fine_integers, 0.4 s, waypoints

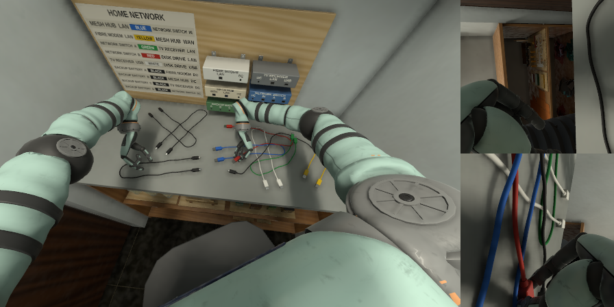R 421 -216 12, -24 61 -76, -93 -37 0, 5, tips 10 26 105, 13 50 107, 5 36 62. L 479 128 82, -50 -42 -75, 64 -77 0, 16, tips 12 -19 105, 13 -59 105, 6 -36 63. Base. Head -22 50. Camera 121 -30 570, 50 -24 -83, -38 -92 4
42101,-21596,1169,-21689,14765,8051,483,1038,2561,10546,1293,4961,10688,542,3646,6202,47865,12785,8224,25723,9340,-9639,1602,1249,-1906,10474,1285,-5918,10534,551,-3618,6257,0,0,0,-3909,8802

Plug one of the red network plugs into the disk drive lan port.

42059,-21507,868,-21706,14769,8059,0,1339,4200,10025,1598,3259,10067,542,3646,5903,47911,12776,8207,25713,9333,-9646,1636,1246,-1904,10473,1279,-5892,10530,549,-3623,6270,-1,2,3,-3890,8802
